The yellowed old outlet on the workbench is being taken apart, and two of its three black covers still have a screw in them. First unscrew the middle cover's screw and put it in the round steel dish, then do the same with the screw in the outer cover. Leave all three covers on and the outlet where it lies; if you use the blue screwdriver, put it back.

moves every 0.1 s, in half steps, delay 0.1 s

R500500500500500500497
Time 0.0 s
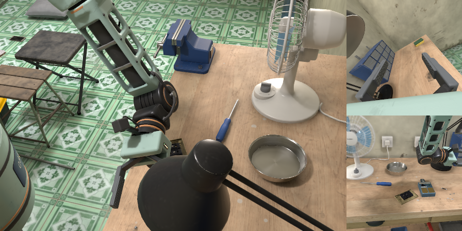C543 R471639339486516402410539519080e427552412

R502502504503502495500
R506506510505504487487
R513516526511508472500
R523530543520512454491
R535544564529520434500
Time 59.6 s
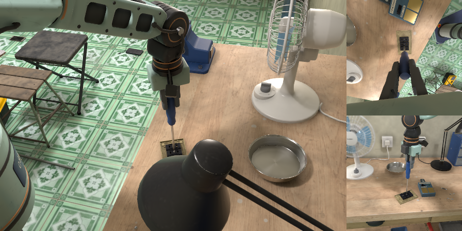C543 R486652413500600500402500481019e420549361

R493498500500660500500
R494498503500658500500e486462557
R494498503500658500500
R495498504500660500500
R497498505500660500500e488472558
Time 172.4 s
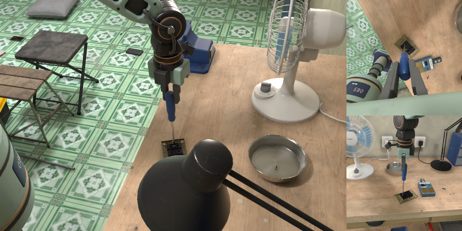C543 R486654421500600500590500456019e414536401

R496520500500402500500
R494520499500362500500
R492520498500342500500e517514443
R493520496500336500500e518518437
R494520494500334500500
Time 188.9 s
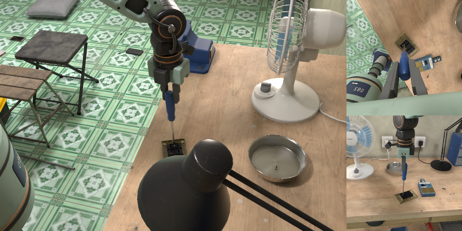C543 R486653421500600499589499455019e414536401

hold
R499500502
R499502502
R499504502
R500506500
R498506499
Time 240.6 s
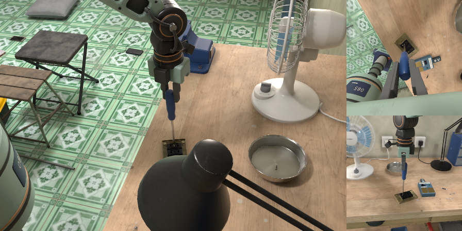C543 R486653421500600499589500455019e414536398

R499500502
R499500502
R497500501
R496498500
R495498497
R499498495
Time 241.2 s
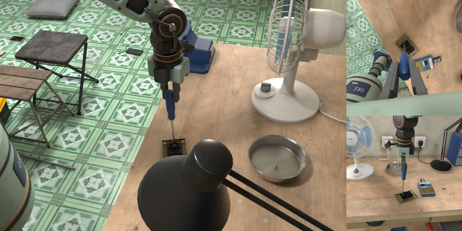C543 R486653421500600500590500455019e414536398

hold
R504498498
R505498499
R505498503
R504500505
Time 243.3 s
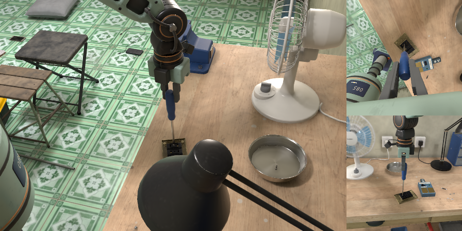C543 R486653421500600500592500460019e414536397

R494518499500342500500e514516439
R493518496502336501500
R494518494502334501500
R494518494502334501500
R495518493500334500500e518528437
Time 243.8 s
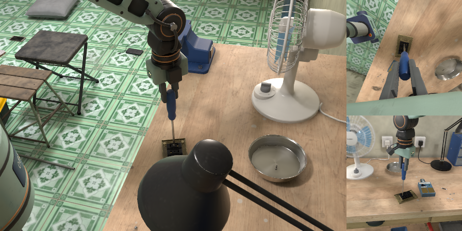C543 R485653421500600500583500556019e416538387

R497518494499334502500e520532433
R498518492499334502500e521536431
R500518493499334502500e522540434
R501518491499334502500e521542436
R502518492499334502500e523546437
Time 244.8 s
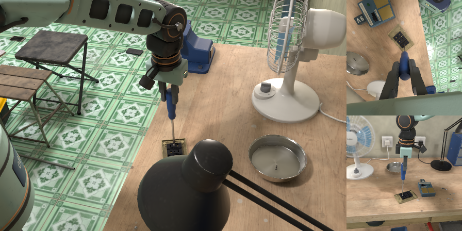C543 R485653419500600500405500530019e422550363

R505518499500334500500e522562453
R505518499500334500500e522562457
R504518500500334500500e522562462
R503518502500334500500e520560465
R502518504500334500500e520560470
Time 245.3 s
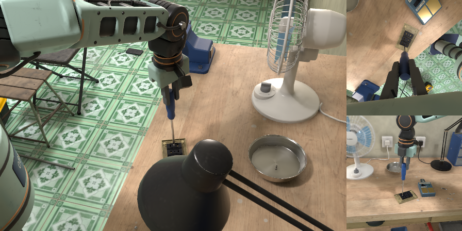C543 R486653420500600500431500427019e425561355

R502518504500334500500e519560472
R500518504500334500500e518560473
R500518504500342500500e516556477
R498518503500382500500e512542484
Re507528488
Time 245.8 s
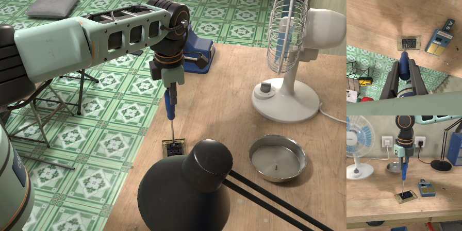C543 R486653421500600500535500406019e429571349

hold
R501518498500490500500
hold
hold
hold
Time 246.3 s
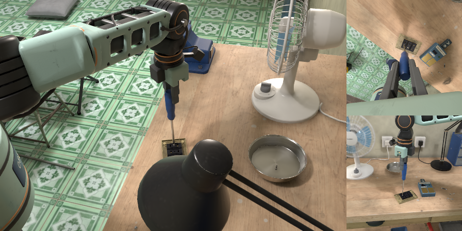C543 R486653421500600500561500421019e429573348

R501518498500514500500
R501518498500528500500
R501510498500528500500
R501500498
R498494499
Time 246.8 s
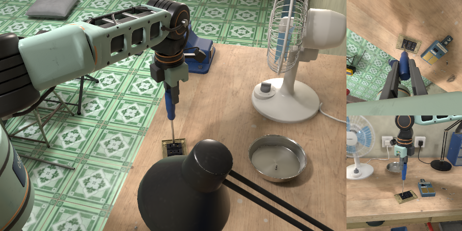C543 R486653421500600500553500415019e429572349

R498490499501510498500
R499488497499550497500e494482503
R500492496498596499500e491470511
R501496494500634500500e489460519
R499500495500652500500
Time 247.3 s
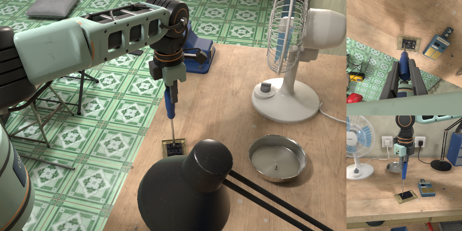C543 R486652420500600500532500405019e428570349

R497498494500658500500e484450528
R496498495500660500500
R496498495500660500500e484452532
R495498497500660500500
R495498497500660500500
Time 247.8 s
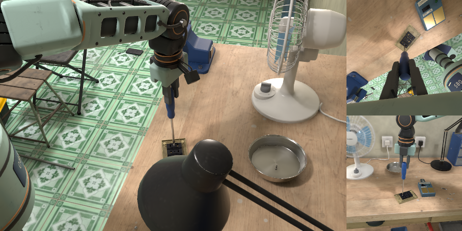C543 R486652419500600500425500434019e424558356

R494498499500660500500e482450543
R494498499500660500500
R493498500500660500500e483454546
R495498501500660500500
R495498504500660500500e483458553
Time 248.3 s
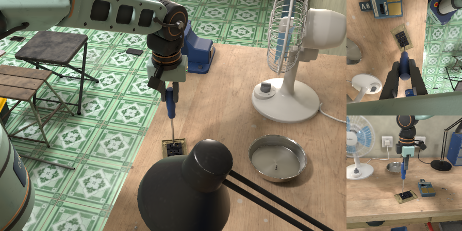C543 R485652419500600500403500526019e421550363

R496498502500660500500
R497498505500660500500e484464556
R497498505498660499500
R499498506500660500500
R500498504500660500500e487474559
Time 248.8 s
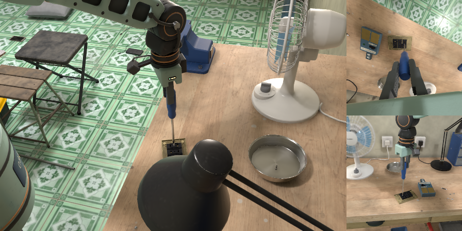C543 R484652420500600500479500598019e418542374

R501498505500660500500
R502498504500660500500e490482554
R504498505498660499500
R505498503498660499500
R506498501498660499500e492488553
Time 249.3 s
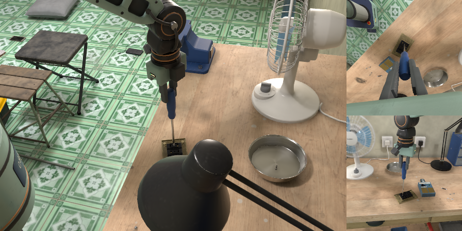C543 R485652421500600500577500564019e415537386

R506496501500660500500
R505498499500652500500
R504498498500612500500
R502502501
R500508500498526499500
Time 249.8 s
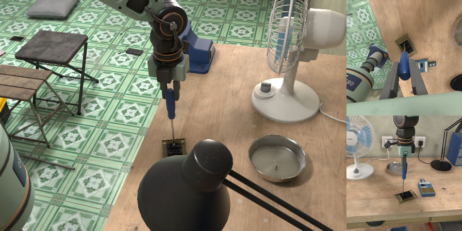C543 R486652421500600500594500466019e414536396

R498514499
R498512499
hold
hold
R500504500
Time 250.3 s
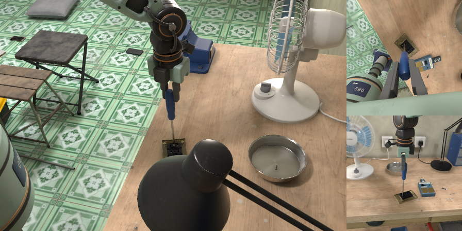C543 R486653421500600500589500455019e414536398

R500498500
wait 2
R499500502
R499502502
R499504502
R498508499
hold
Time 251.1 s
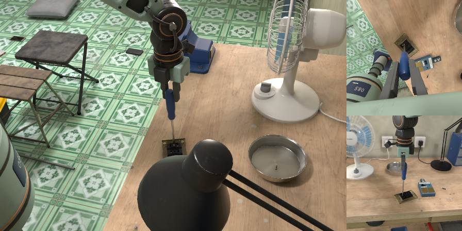C543 R486653421500600499589500455019e414536398

hold
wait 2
R500502500
R500496500
R499496502
hold
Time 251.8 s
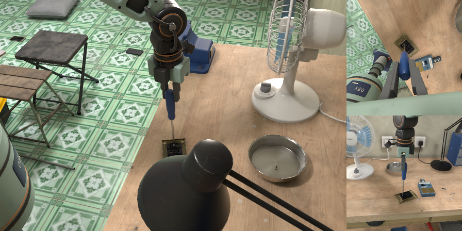C543 R486653421500600499589500455019e414536398

hold
R499500502
R499502502
R499504502
R497506501
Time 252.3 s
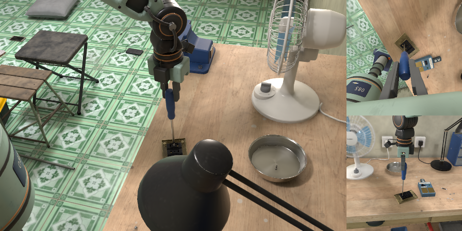C543 R486653422500600499589500455019e414536398

R498508499
hold
R500508500502500501500
hold
hold
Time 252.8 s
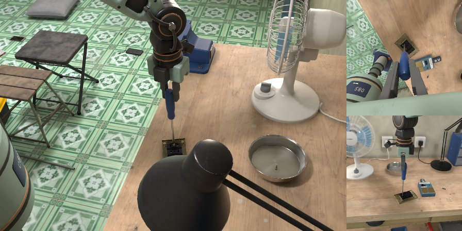C543 R486653422500600500589500455019e414536398

hold
R498502499
R498496499
hold
hold
R499498497
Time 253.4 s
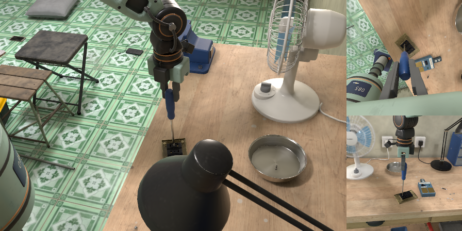C543 R486653421500600500589500455019e414536398

R502500497
R502502497
hold
R498504499
R497506501e503504495
R497506501
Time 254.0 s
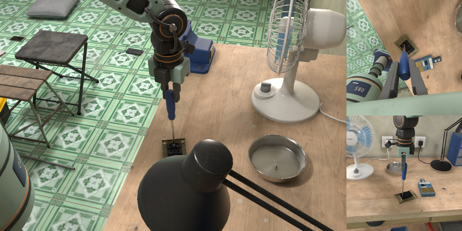C543 R486653421500600500589500455019e414536398

hold
hold
hold
R500514500
R500518500500492500500
R498520499500450500500
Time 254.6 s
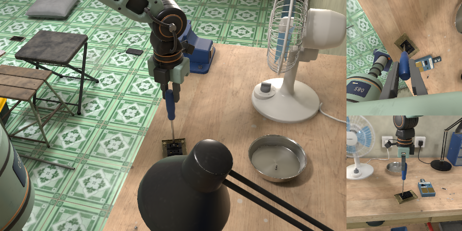C543 R486653421500600500589500455019e414536397

R496520500500402500500
R494520499500362500500e516514449
R494520499502344501500
R493520496502336501500
R494520494502334501500
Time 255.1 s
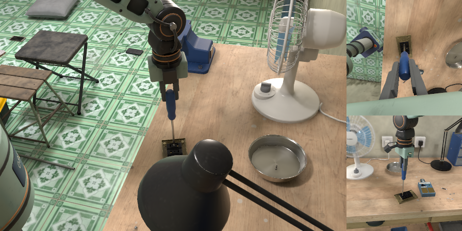C543 R485653421500600500597500525019e415537392

R494520494500334500500e518526437
R496520495500334500500e519530435
R497520494499334502500e520534433
R498520492499334502500e522538434
R500520493499334502500e522540434
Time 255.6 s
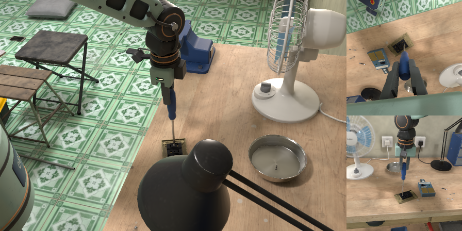C543 R484653421501600500519500598019e417540380

R501520491499334502500e524544435
R502520492499334502500e523548437
R502520492499334502500e523552440
R504520493499334502500e524554442
R506520494499334502500e525556445
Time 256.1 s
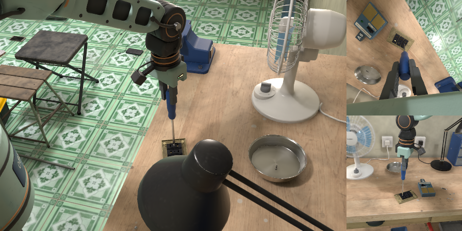C543 R485653420501600500420501560019e420547367

R505520496499334502500e524558449
R506520497499334502500e523560451
R505520499500334500500e523562456
R505520499500334500500e522564457
R504520500500334500500e522564462
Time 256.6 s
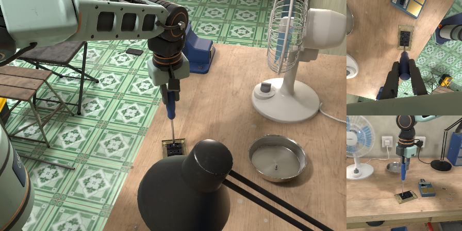C543 R486653419500600500411500454019e424557358

R503520502500334500500e520562465
R502520504500334500500e521562468
R502520504500334500500e519560472
R500520504500334500500e518560473
R500520504500342500500e516556477
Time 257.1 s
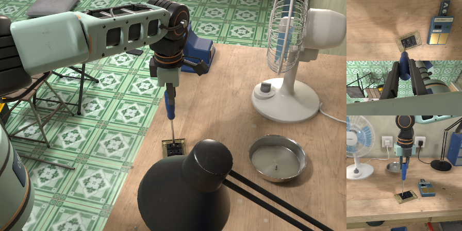C543 R486653420500600500503500400019e428567351

R499520502500384500500
R500520500500432500500
hold
hold
hold
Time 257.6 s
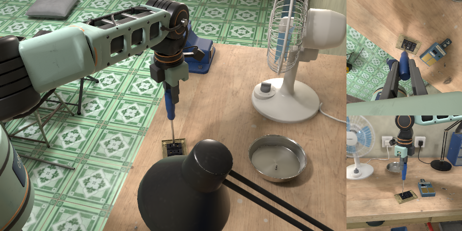C543 R486653421500600500560500420019e429573348

hold
R501520498500514500500
R501518498500528500500
R501510498500528500500
R501502498
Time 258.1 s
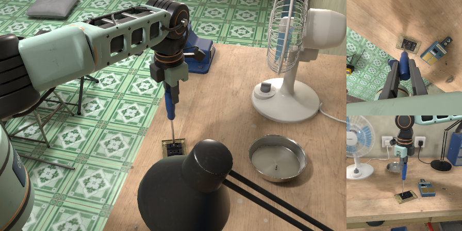C543 R486653421500600500553500415019e429572349

R501494498
R499490497500510500500
R499488497500550500500e494484503
R498492496500596500500e491470511
R499496497500634500500e488460516
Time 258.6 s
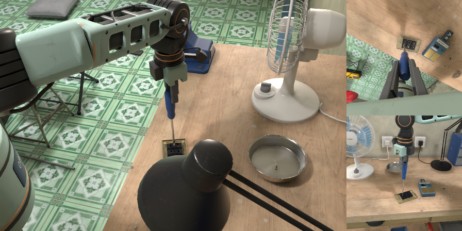C543 R486652420500600500532500405019e428570349

R498498496500652500500
R499498495498658499500e485450526
R496498495498660499500
R496498495500660500500
R495498497500660500500e480448535
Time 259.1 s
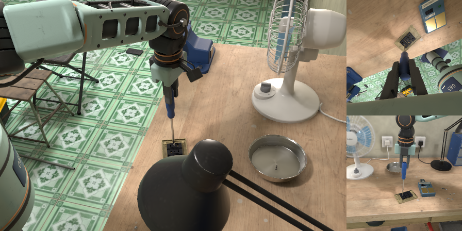C543 R486652420500600500441500419019e426562353

R495498497500660500500
R494498499500660500500e482452540
R494498499500660500500
R493498500500660500500
R495498501500660500500e482454552
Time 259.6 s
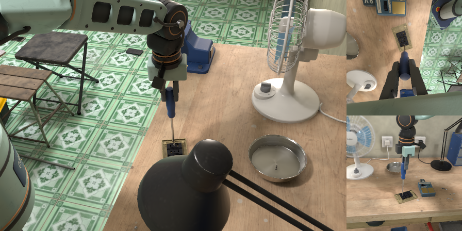C543 R485652419500600500403500526019e421550363

R495498504500660500500
R495498504500660500500e483462553
R495498504500660500500
R497498505498660499500e486468557
R500498504498660499500
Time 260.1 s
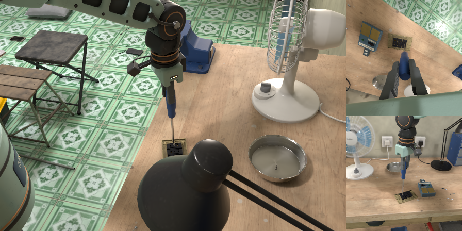C543 R484652420500600500468500595019e418543372

R501498505500660500500
R501498505500660500500
R502498504500660500500e489480556
R504498505500660500500
R505498503498660499500
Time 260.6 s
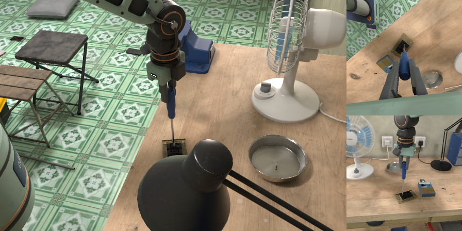C543 R484652421500600500570500572019e416538384

R506498501498660499500e491488552
R506496501498660499500
R505498499501652498500
R504500498501612498500
R500502500
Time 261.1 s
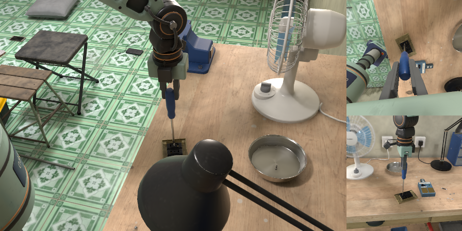C543 R486652421500600500596500473019e414536394

R500508500500526500500
R500512500
R500512500
hold
hold
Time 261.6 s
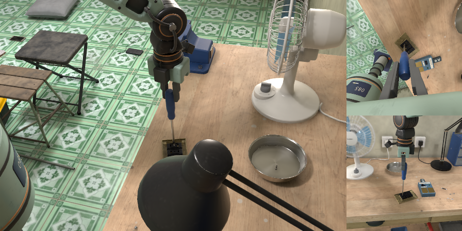C543 R486653421500600500589500455019e414536397

R500502500
R500498500
hold
hold
R501500498
hold
R501504498
R498508499
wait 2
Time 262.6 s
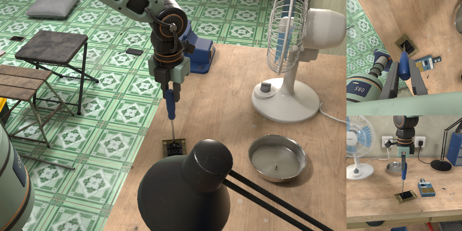C543 R486653421500600500589500455019e414536397

R500506500
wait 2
R500512500
R500518500500492500500
R497518501500450500500e512510479
R496518500500402500500e513512461
R494518499500362500500e514514448
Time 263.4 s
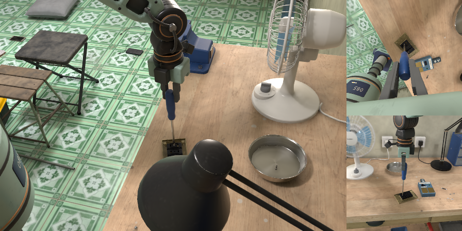C543 R486653421500600500592500460019e414536397

R492518498500342500500e515516442
R493518496500336500500
R493518496500334500500
R496518495501334503500
R497518494501334503500e519530435
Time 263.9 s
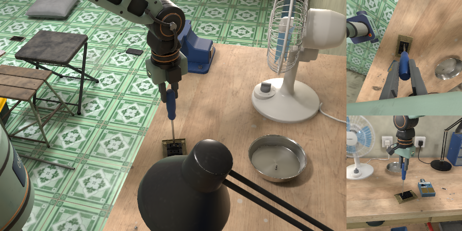C543 R485653421501600500583499556019e416538387

R497518494499332502500e521536431
R498518492499332502500
R498520492501332503500
R501520491501334503500
R502520492499334502500e524548435
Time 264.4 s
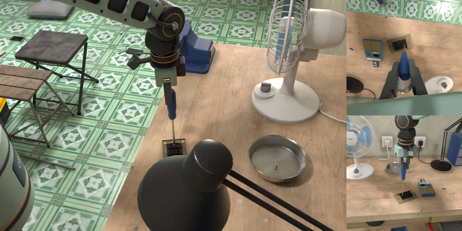C543 R484653420501600500485500599019e418543375

R502520492499334502500e524552435
R503520495499334502500e524556438
R505520496499334502500e524558442
R505520496499334502500e524560447
R506520497499334502500e524562449
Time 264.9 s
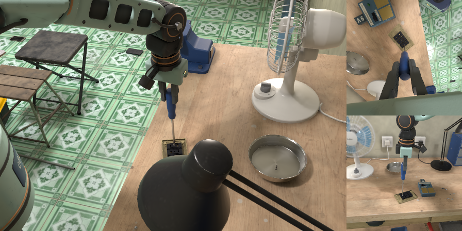C543 R485653419501600500405501530019e422551363

R505520499499334502500e524564454
R505520499499334502500e522564457
R504520500500334500500e522564462
R503520502500334500500e520562465
R502520504500332500500e521562468
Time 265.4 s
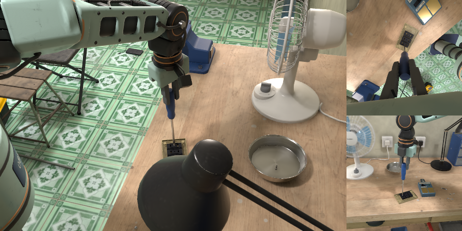C543 R486653420500600500431500427019e426561354

R502520504500332500500e520560473
R500520504499334502500e519560474
R500520504500342500500e516556477
R499520502500384500500e512544484
R500520500500432500500
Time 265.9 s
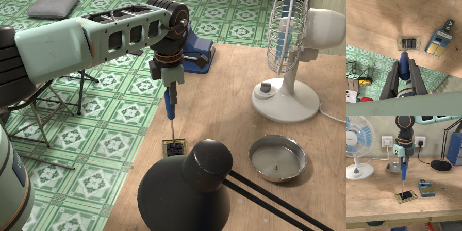C543 R486653421500600500535500406019e429571349

hold
hold
hold
hold
hold
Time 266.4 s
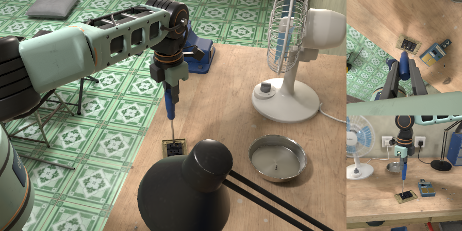C543 R486653421500600500561500421019e429574348

R501520498500512500500
R501518498500524500500
R501510498500526500500
R501502498
R501494498
R499490497500510500500
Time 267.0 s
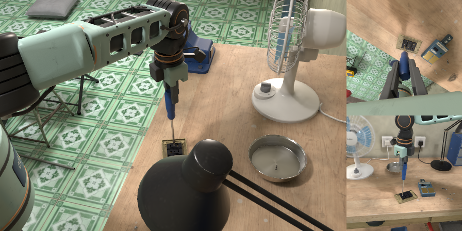C543 R486653421500600500552500414019e429572349

R499490497500550500500e494484503
R500492496500596500500e492472509
R500496496500636500500e488460516
R500498496500652500500
R499498495500658500500e485450526
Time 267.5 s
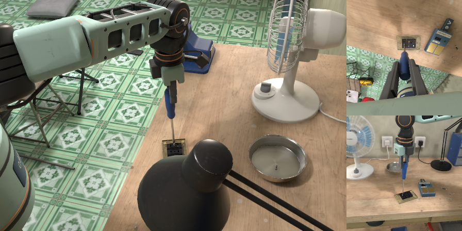C543 R486652420500600500514500401019e428569350

R496498495500660500500
R496498495500660500500e482450531
R494498494500660500500
R493498496500660500500e481450537
R494498499500660500500e482448543
